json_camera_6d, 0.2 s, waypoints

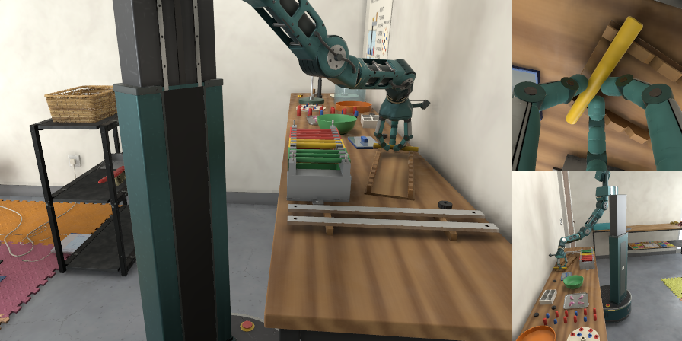R 414 -75 1172, 6 89 45, -35 44 -82, 15, tips 0 -20 152, 12 7 150, -12 7 151. Base. Camera 355, -1 -94 -33
{"arm": {"position": [0.414, -0.075, 1.172], "rotation": [0.933, 0.112, -0.341, -0.355, 0.441, -0.824], "gripper": 0.015, "thumb": [0.000, -0.020, 0.152], "index": [0.012, 0.007, 0.150], "middle": [-0.012, 0.007, 0.151]}, "base": [0.000, 0.000, 0.000]}

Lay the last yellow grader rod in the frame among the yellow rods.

{"arm": {"position": [0.410, -0.092, 1.165], "rotation": [0.935, 0.110, -0.338, -0.350, 0.442, -0.826], "gripper": 0.000, "thumb": [0.000, -0.008, 0.148], "index": [0.002, 0.002, 0.145], "middle": [-0.003, 0.001, 0.145]}, "base": [0.000, 0.000, 0.000]}
